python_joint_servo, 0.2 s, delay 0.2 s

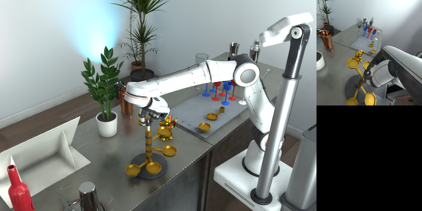R joints -59 20 86 -76 122 109, 454 357 281, 28 1 -96, 10 -99 2, 14, tips 22 42 177, 22 89 178, 10 64 89, -14 61 79, -31 60 72. Torso joints 585. Base. Camera -532 1072 1115, 67 -52 -53, -61 -79 0
arm.servo_j([-1.035, 0.346, 1.494, -1.326, 2.133, 1.898])
arm.gripper.move(0.014)
arm.move_thumb(0.022, 0.042, 0.177)
arm.move_index(0.022, 0.089, 0.178)
arm.move_middle(0.010, 0.064, 0.089)
arm.move_ring(-0.014, 0.061, 0.079)
arm.move_little(-0.031, 0.060, 0.072)
torso.move(0.585)
base.move(0.000, 0.000, 0.000)

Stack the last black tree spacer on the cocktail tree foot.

arm.servo_j([-1.035, 0.348, 1.502, -1.315, 2.119, 1.912])
arm.gripper.move(0.000)
arm.move_thumb(0.022, 0.051, 0.175)
arm.move_index(0.023, 0.078, 0.175)
arm.move_ring(-0.014, 0.062, 0.079)
arm.move_little(-0.031, 0.059, 0.073)
